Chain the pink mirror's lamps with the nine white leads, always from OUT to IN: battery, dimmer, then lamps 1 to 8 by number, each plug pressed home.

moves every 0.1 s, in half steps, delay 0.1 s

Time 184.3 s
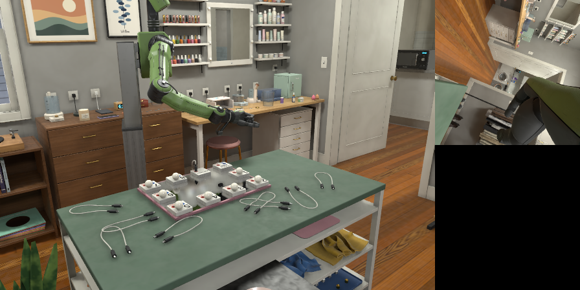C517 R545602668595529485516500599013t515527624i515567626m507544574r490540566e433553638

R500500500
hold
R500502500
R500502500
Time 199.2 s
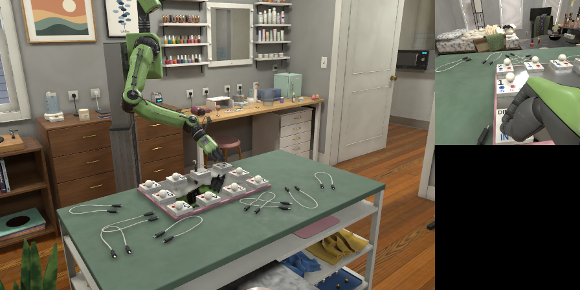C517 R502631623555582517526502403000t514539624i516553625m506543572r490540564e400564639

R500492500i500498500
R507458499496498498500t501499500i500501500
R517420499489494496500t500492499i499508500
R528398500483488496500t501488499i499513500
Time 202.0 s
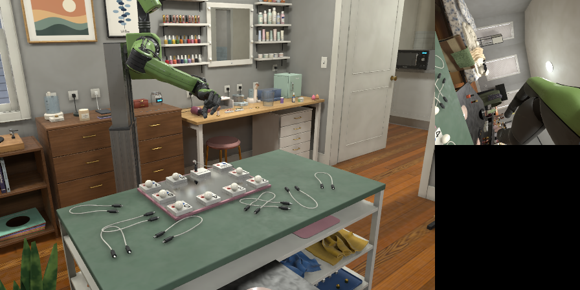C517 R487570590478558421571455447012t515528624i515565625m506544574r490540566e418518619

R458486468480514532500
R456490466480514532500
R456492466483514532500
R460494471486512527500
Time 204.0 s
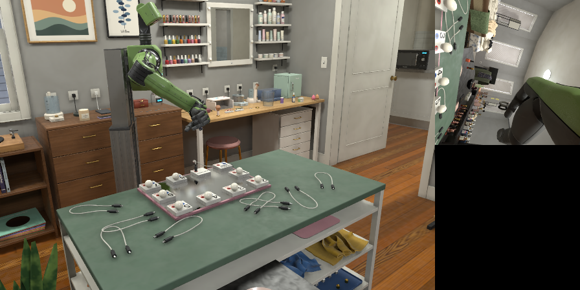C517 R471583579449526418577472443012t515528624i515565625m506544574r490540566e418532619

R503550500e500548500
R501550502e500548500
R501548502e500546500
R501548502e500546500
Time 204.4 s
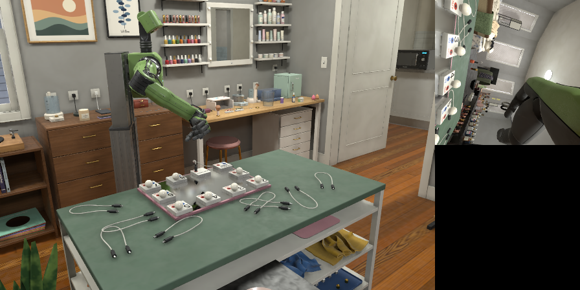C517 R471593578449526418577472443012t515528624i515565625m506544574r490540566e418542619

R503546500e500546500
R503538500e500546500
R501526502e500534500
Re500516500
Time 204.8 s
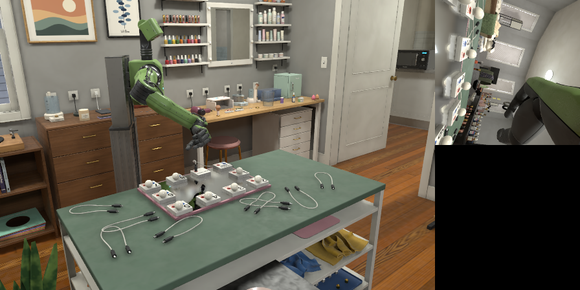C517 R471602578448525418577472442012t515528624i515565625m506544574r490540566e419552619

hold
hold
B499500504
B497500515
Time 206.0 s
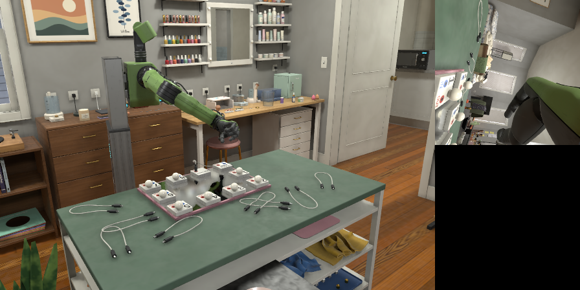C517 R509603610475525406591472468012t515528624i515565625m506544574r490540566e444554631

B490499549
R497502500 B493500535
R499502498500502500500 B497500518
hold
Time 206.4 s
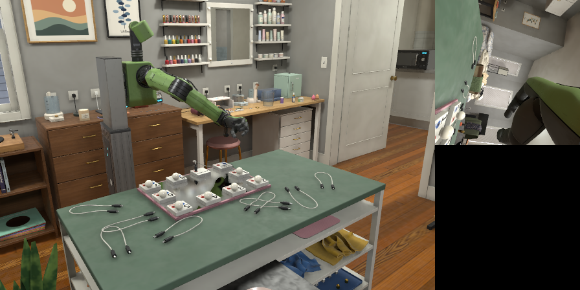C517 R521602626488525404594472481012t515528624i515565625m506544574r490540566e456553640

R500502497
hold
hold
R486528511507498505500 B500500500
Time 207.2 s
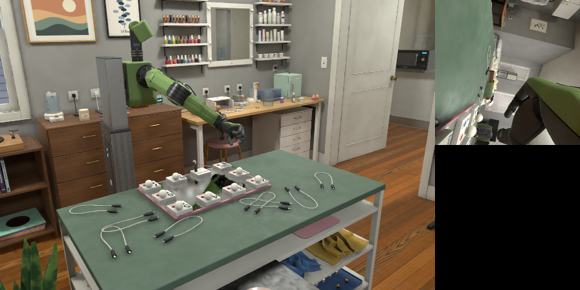C517 R516615629490535407596479482012t515528624i515565625m506544574r490540566e453557639

R481568511522496505500
R486550509517496504500
R491532505511498501500
R495516504
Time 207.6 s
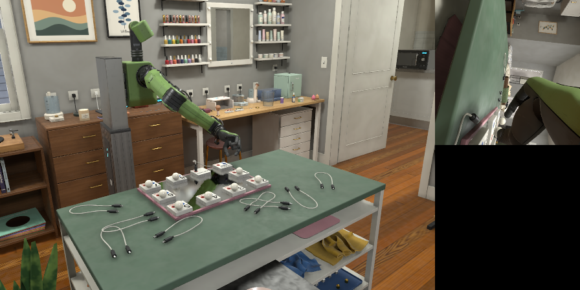C517 R513627631491547412597485482012t515528624i515565625m506544574r490540566e449563638

R498506501503500500500
hold
R501500502
R500504503t500504500i500497500
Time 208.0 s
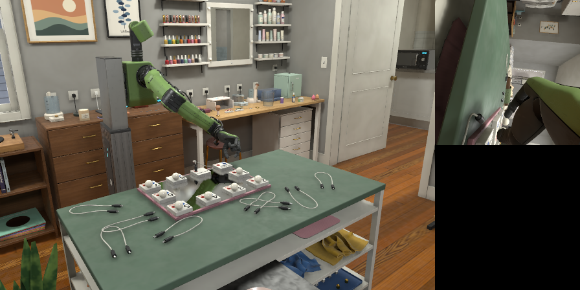C517 R512629631491549413597485482012t515528624i515565625m506544574r490540566e448564638

R498532504511496501500t500505499
R498558504522494505500t500503500i500498500
R498558501521494506500t500503499i500498499
R498540501514496504500t501507498i501493498m500500498r500501498
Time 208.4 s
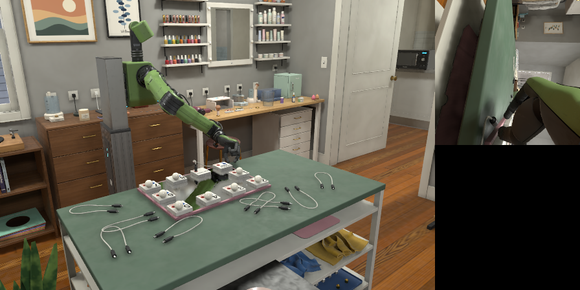C517 R512637632492557418598489483006t515532624i515562625m506544574r490540566e446567637

R500522503507498502500t500501500i500499500m500499500r500501500
Rt500504499i500496499m500500499r500500499
Rt504507498i501492497m500500497r500500497
Rt505508498i502491497m500500497
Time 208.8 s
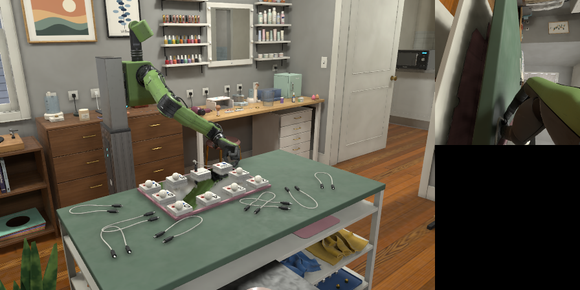C517 R512640633492560420598491484002t513535623i516560624m506544573r490541565e443570637

Rt505508498i502490497m500500497r500500497
Rm500500497r500500497
Rm500500497
Rt505508498m500500497r500501497
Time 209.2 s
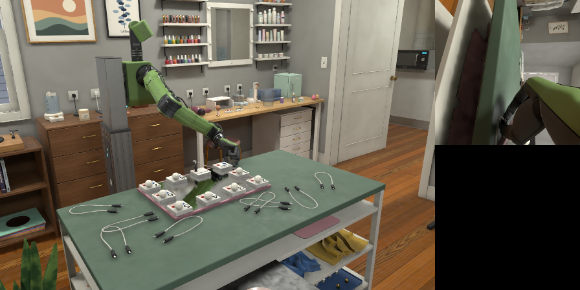C517 R512640633492560420598491484000t513536623i516559624m506544569r490541561e443570637

hold
Rm500500497r500501497
hold
Ri501490497m500500497r500501498
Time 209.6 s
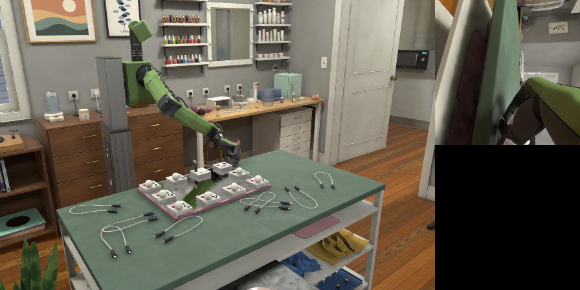C517 R512640633492560420598491484000t513536623i516559624m506544565r490542557e443570637

hold
hold
R500500500499500498500t506509498m500501499
R500492500496500498500
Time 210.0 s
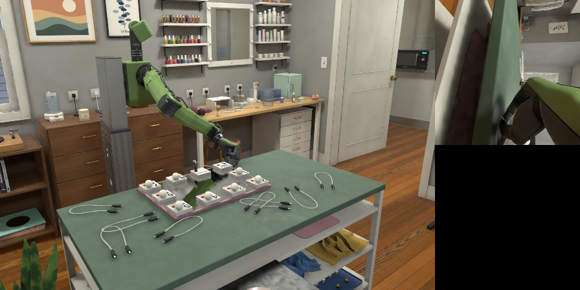C517 R512640633493560420598491484000t513536623i516559624m506544563r490543556e443570637

R500482500493502498500
R500472500489502496500
R500470503489502496500t500505498i501493498
R500476503492502496500t498502499i500497499m500500501
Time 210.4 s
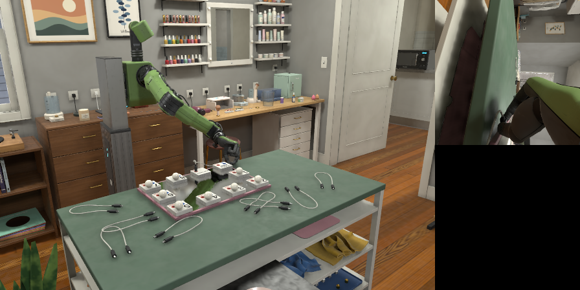C517 R512636632493556417598488484000t518537624i516559625m506545563r490543556e445568637

R500484500i500496499m500500502r500500501
Rr500499502
Rm500499502
hold
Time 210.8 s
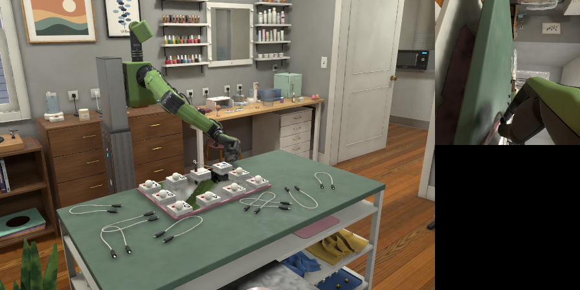C517 R512634633493554416598487483001t517536624i516559625m506545564r490542557e446566637

hold
R497484497488498507500
R496466493477496516500
R497458490470496520500
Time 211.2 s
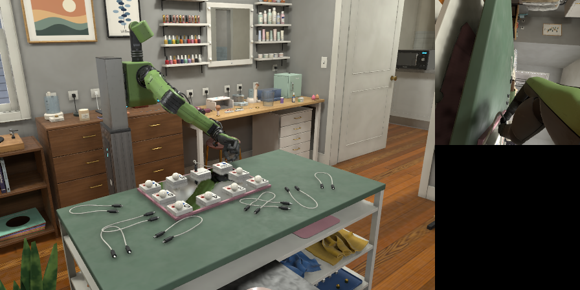C517 R512631632492549413598489485001t517536623i516559625m506544565r490542558e447565637

R497456490470498520500
R495456488470498520500
R495456488470498520500
R497456487470500520500
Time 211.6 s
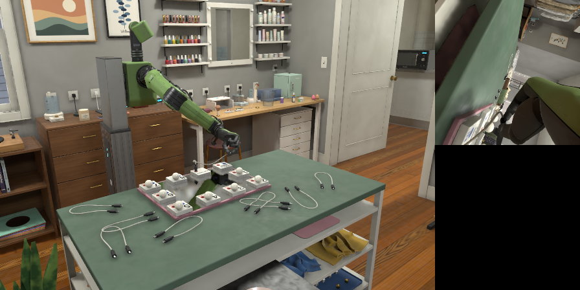C517 R511622629488528405599501488001t517536623i516559625m506544565r490542558e450562638

R497458484471502519500
R495462478473504520500
R490470472472506523500
R483482467476508525500
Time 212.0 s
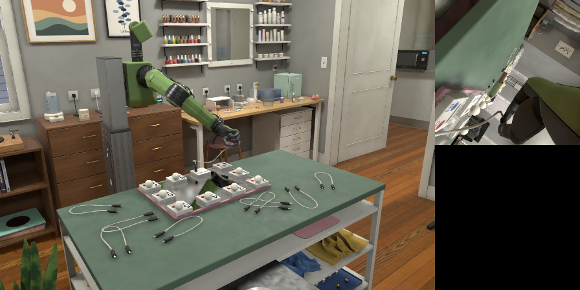C517 R510613626484507401598513485001t517536623i516559625m506544565r490542558e452559639

R474496462479510525500
R465518461485512526500t499502500i501495499m500500501r500500501
R461532462492510525500
R469534471497508518500
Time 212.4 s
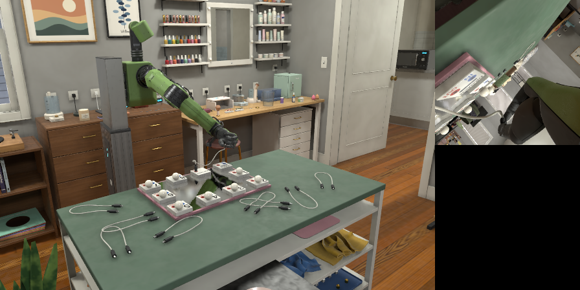C517 R504614618477490403593528476001t516535624i516558625m506544566r490542558e451559638

R476522481499504511500t499505499
R486514493
R496504498501502502500
hold
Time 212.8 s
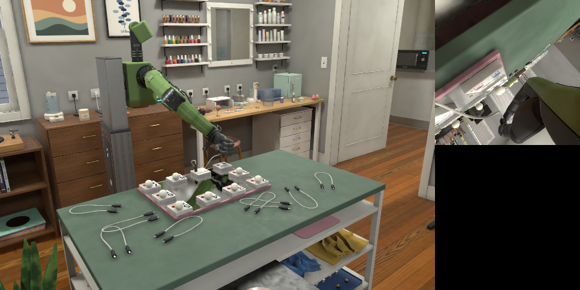C517 R500618615476488404590534473001t516535624i516558625m506544566r490542559e448563637

hold
R500498500
R500492500e500490500
R498480501e500478500
R498466501e500464500
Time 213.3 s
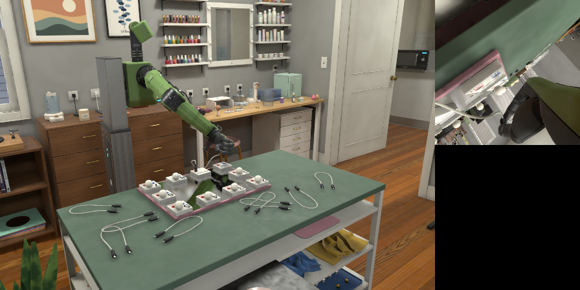C517 R500617614475488404590534472001t516535624i516558625m506544566r490542559e447563637

R498456501e500456500
R500444500e503450500
R500442500e503450500
R499444498e503450500
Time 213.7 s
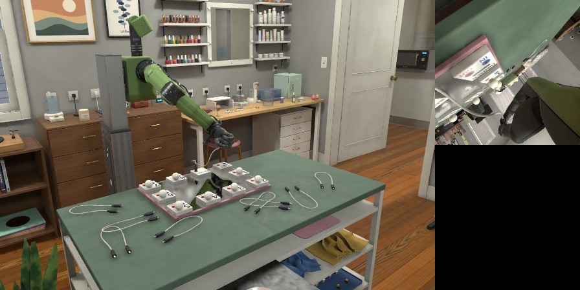C517 R500609615475488404590534472001t516535624i516558625m506544566r490542559e447555637

R497448500e503450500
R497450500e500452500
R499448498e500452500
R499448498e500452500
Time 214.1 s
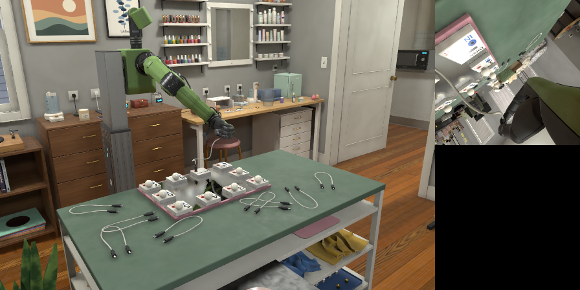C517 R500598615475487404590534472001t516535624i516558625m506544566r490542559e448544637

R499448498e500452500
R497452500e500452500
R497450500e500452500
R497450500e500452500
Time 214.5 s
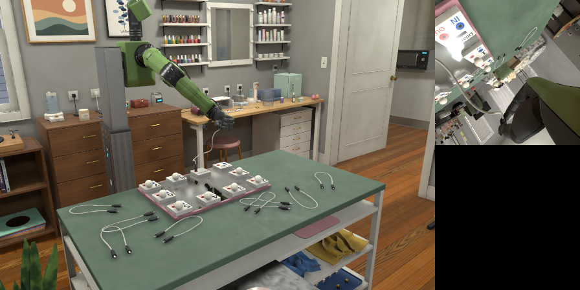C517 R500588615475487404590534472001t516535624i516558625m506544566r490542559e448534637

R500454500e500452500
R500466500e497460500
R499480498e497476500
hold
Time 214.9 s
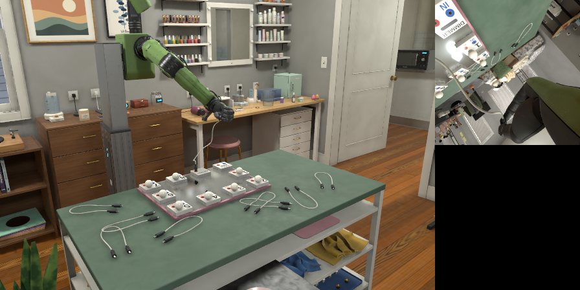C517 R500579615475488404590534473001t516535624i516558625m506544566r490542559e447525637

hold
R501500502
hold
hold
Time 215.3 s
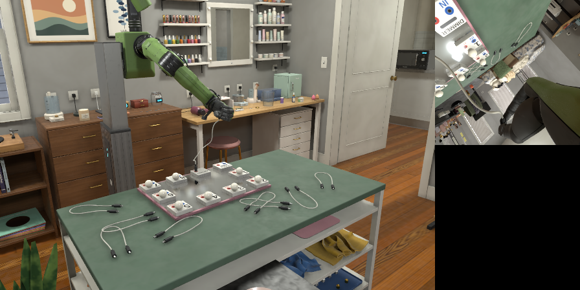C517 R500579614475488404590534473001t516535624i516558625m506544566r490542559e447524637

R500494503
R501482502e500480500
R500468500e500466500
R499460498e500458500
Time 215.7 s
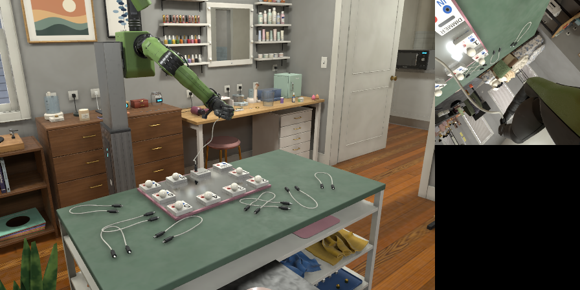C517 R500576615475488404590534473001t516535624i516558625m506544566r490542559e447523637

R497470500e500468500
R498484501e500484500
hold
hold
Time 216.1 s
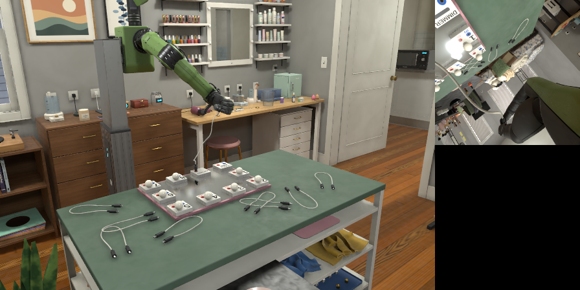C517 R500571615475488404590534473001t516535624i516558625m506544566r490542559e447517637

hold
hold
R501524507512494493500
R502552512525488487500
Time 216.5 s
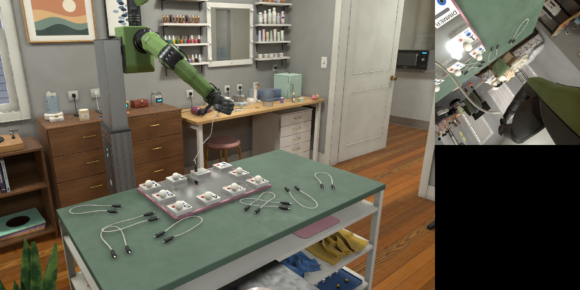C517 R500572615475489404590534473001t516535624i516558625m506544566r490542559e447517637

R501566514533486483500
R503564516534488482500
R503562516536490483500t500506498i501493498
R503564516537490485500t500507498i501492498m500501499r500501499
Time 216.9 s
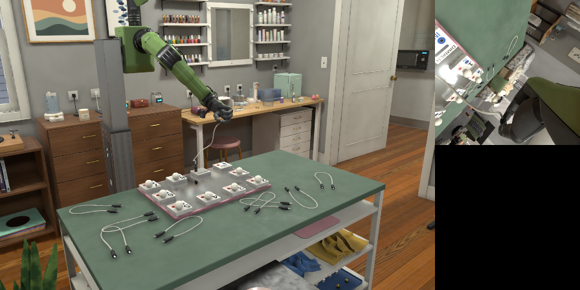C517 R501585617484513402596527488001t516535624i516558625m506544566r490542559e446517636

R501562514538490487500t500506498i501493498
R503560513539490488500t500507498i501492497m500501498r500501498
R512558505538490489500t500508498i501491497
R522554498539490491500t500510497i501490496
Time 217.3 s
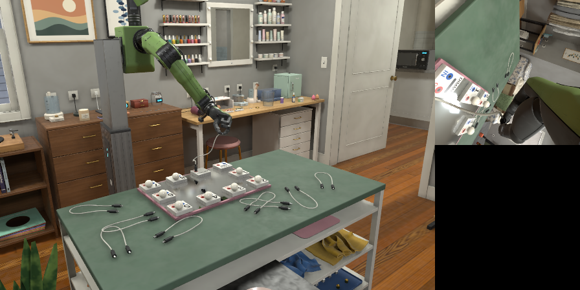C517 R502599620493540408598519501001t516536624i516558625m506545564r490543557e445516636

R529550494540492492500t501511496i502489496m500500499r500500499
R530546493540494495500t501512496i502488496
R530540493540498495500
R528534493541500497500
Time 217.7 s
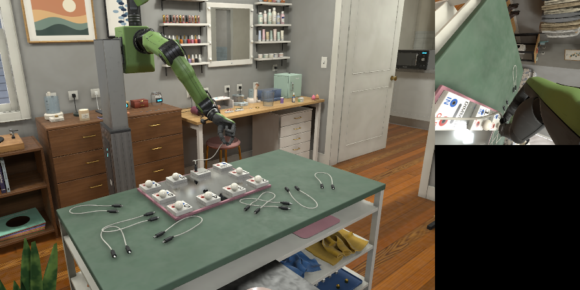C517 R508610619500563423599513510000t516536624i516557625m506545563r490543556e448512636

R523530494541500497500
R522526495540500498500
R517522496541504497500t501509497i502490496
R513516497540506495500t501511497i502489496
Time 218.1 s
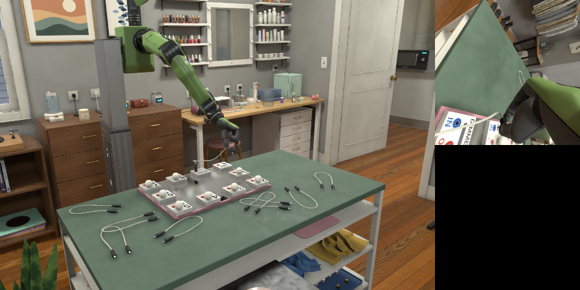C517 R512616619501583444599507513000t516536624i516557625m506545563r490543556e448512636

R507514496540506498500t500507498i501493497m500500499
R504510499540506498500t500504499i501495499m500500501r500500501
R502506499540508498500
R499504498539508497500m500499502r500499502
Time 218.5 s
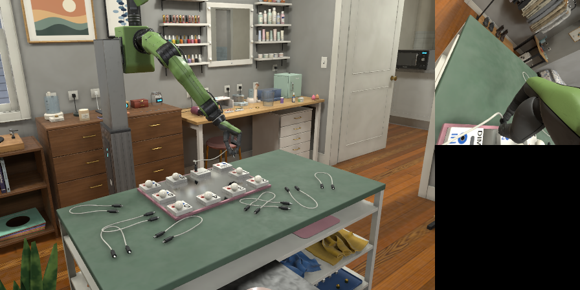C517 R514620619501595470600502509001t516536624i516558625m507545563r490543556e445514636

R495502497539510497500i500494498
R492500496539512497500
R490496498539512497500
R487496500537512498500
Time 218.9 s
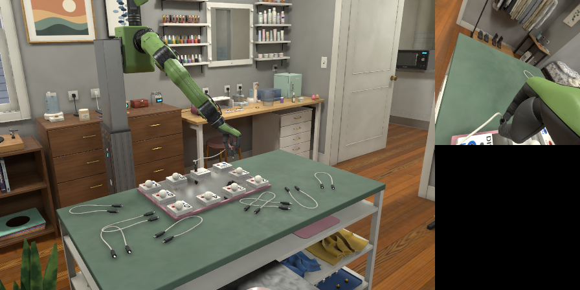C517 R513620619502600497600498501001t515535624i516558625m507544565r490542558e442518635

R484494500537512498500
R484492500539512497500
R482492500539512497500
R479494499537514498500
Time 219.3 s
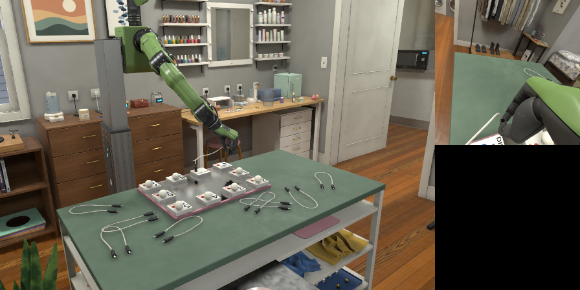C517 R510619620504597524600497492001t515535624i516558625m507544565r490542558e438523635

R477494501537514498500
R477494504537514495500
R475494505536512496500
R475494508532510497500
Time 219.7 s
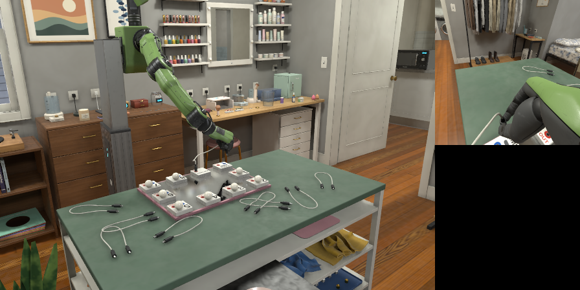C517 R506617621510587548598498482001t515535624i516558625m507544565r490542558e435530636

R484496506520506499500
hold
hold
hold
hold
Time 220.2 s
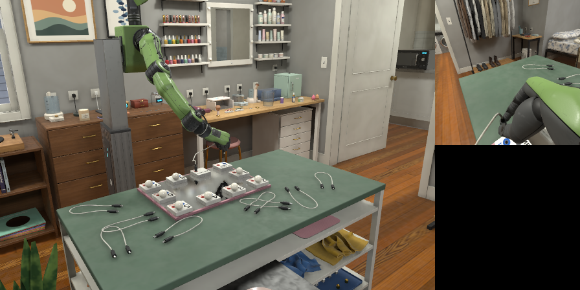C517 R503616623513581557598500479001t515535624i516558625m507544565r490542558e433534638

R500502500e502504499
R500504500e502504499
hold
hold
hold
